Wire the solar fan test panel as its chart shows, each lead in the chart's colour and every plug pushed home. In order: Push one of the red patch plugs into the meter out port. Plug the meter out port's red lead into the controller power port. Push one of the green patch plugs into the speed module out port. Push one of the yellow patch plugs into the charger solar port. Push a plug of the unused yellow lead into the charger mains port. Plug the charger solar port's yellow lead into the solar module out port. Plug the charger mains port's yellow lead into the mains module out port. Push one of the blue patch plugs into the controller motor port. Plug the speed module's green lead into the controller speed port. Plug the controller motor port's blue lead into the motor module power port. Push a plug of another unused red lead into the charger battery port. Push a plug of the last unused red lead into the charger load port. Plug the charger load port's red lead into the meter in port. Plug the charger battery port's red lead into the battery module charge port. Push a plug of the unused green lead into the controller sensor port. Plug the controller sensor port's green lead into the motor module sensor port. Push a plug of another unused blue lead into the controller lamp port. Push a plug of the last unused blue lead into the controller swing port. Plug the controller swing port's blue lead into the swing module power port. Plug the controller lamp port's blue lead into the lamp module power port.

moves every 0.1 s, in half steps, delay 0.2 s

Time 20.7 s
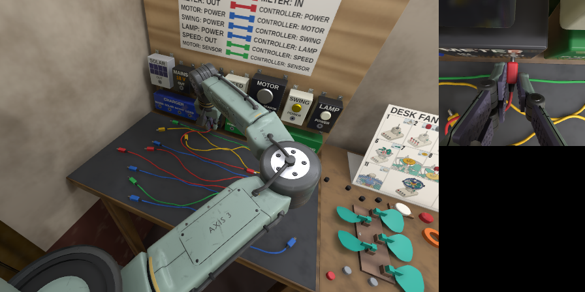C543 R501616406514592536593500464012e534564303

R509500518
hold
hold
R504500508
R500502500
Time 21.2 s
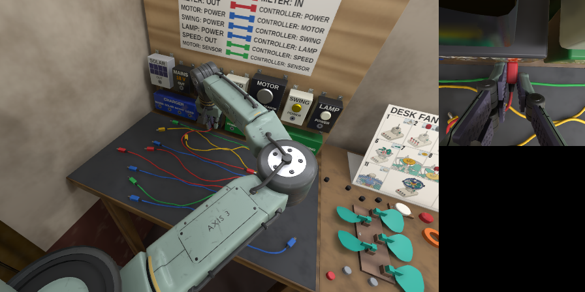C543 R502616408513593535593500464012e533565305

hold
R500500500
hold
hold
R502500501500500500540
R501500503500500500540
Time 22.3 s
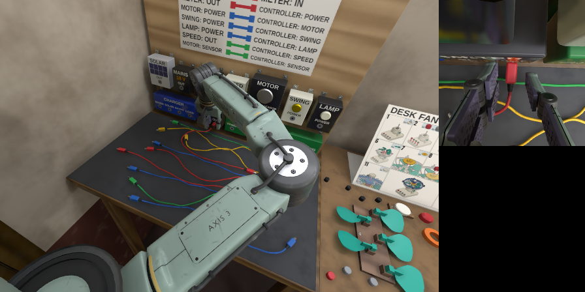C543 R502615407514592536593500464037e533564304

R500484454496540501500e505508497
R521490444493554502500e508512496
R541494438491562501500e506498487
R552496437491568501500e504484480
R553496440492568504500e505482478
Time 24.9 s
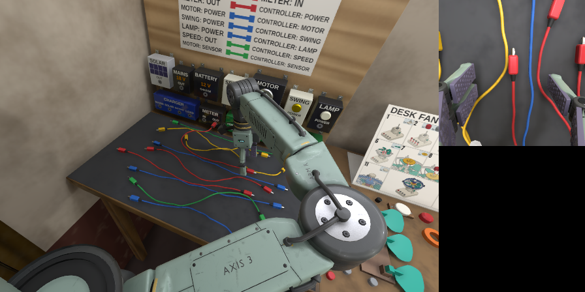C543 R532620361521597491464499407084e544563280

R503512499
R500506500
R500502500
hold
hold
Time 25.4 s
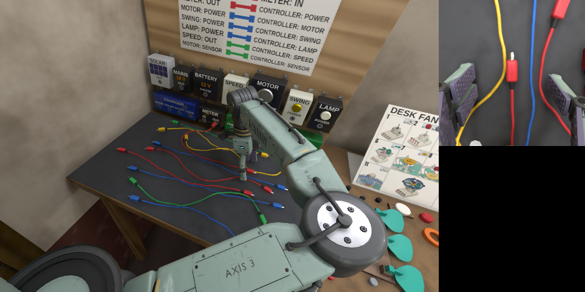C543 R533624361521597492464500407084e545565279

R500500500500500500460
R499500502500500500460
R499500502500500500460e498494499
R500500500500500500460e498494499
R500500500500500500460e499496497
R500500500500500500460
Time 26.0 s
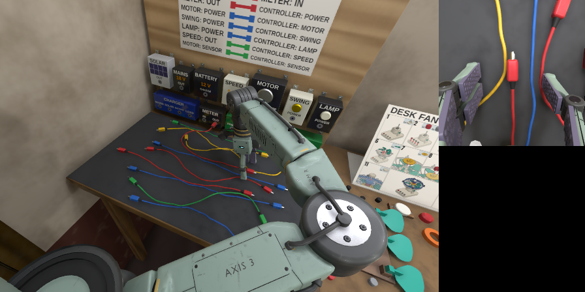C543 R533625361521597492464500407068e545565279

R502500501500500500460
R502502501500500500460
R500502500500500500461
hold
hold
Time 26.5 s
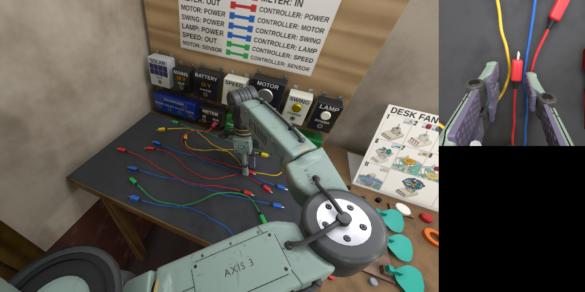C543 R533624361521597492464500407026e544564279

hold
hold
hold
hold
hold
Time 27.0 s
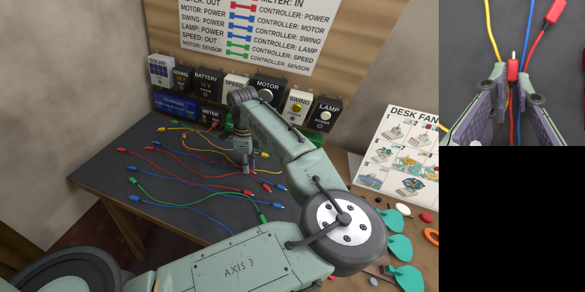C543 R533624361521597492464500407012e544564279

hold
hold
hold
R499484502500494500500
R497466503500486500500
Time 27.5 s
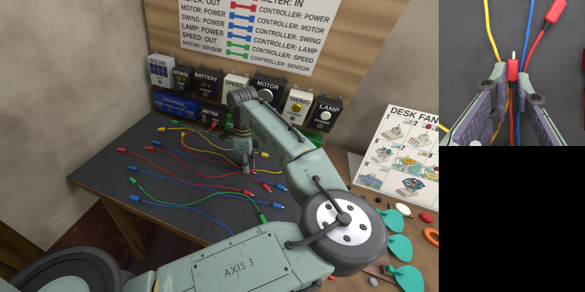C543 R533624361521597492464500407012e544564279

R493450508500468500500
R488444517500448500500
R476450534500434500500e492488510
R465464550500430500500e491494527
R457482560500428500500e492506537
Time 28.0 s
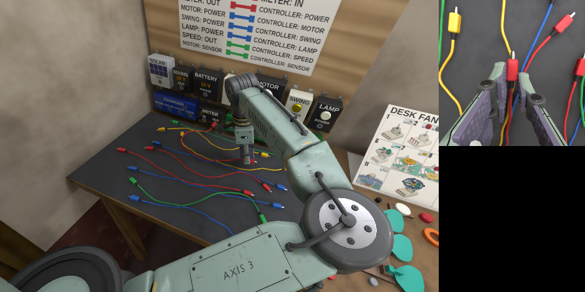C543 R531613364523597499493500400013e544562278

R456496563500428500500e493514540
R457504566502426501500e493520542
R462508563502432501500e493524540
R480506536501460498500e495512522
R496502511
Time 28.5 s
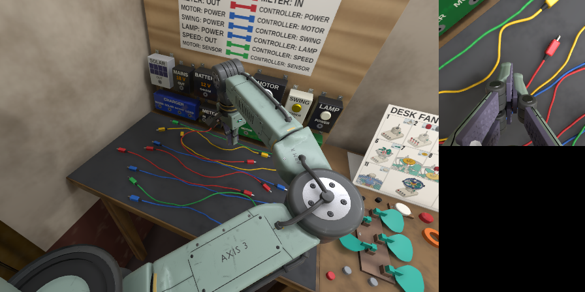C543 R519610380518597513558500418000e541564288

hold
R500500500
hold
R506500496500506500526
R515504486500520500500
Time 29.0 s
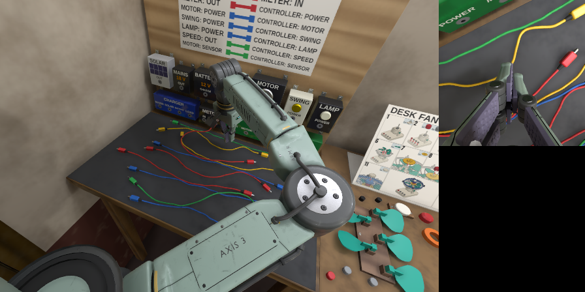C543 R518611383518597515567500425000e540565291

R526508477500536500500
R535510471499550502500
R538510466499556502500e504490480
R541510465499558502500e502488480
R538508466499554502500e504492480
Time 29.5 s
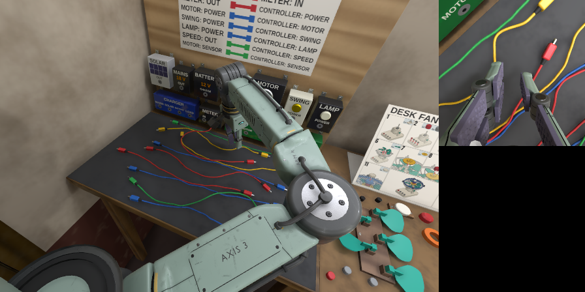C543 R524613378520597509541500409025e541565289

R533508471499546502500
R524506478498534499500
R512504489498518499500
hold
hold
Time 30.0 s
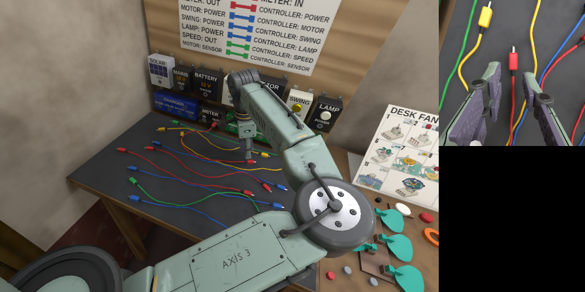C543 R533615371522598500501499400026e543563284

R502520501501498498500
R503540499503498497500
R504544499
R504534499
R504520499
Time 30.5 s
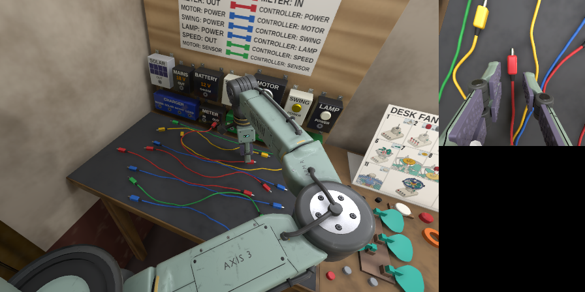C543 R533620370523597501501501400026e543565283

R503512499e500500500
R502506501
hold
R500500500
hold
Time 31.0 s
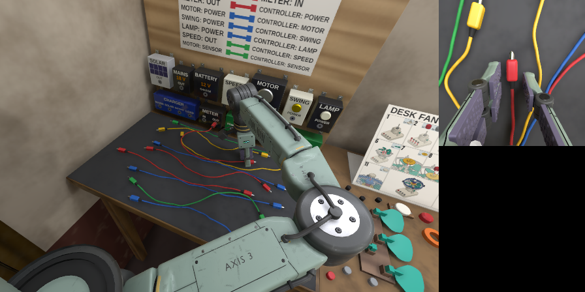C543 R534624370523597501501501400026e544568283

R500500500500500500474
hold
hold
R499502502
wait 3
R501500498
hold
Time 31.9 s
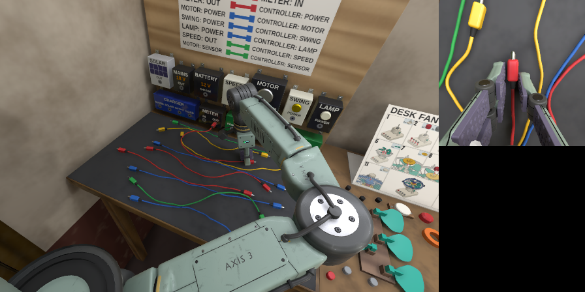C543 R534625371523597501501501400013e544568283

hold
hold
hold
R500484500500496500500
R497464501500488500500
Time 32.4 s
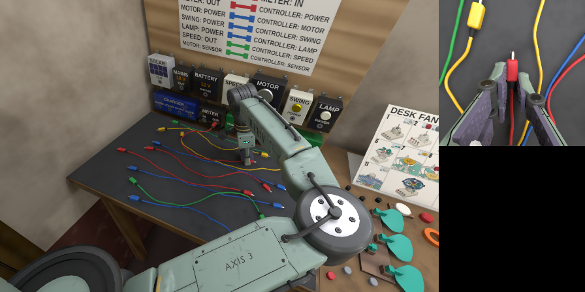C543 R534625371523597501501501400012e544568283

R492448506500470500500
R483442513498452499500e492478498
R465450529499440497500e491482510
R448464544501432498500e489494526
R440486554500430500500e490508537
